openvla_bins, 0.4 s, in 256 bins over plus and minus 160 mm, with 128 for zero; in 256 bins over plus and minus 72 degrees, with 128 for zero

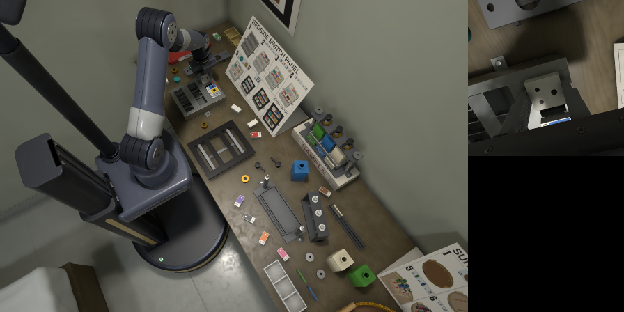R -133 -358 1328, 3 41 91, 86 -47 19, 44. Base. Camera 1122, -3 -41 -91

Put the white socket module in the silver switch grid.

128 128 128 128 128 128 136 128 128 128
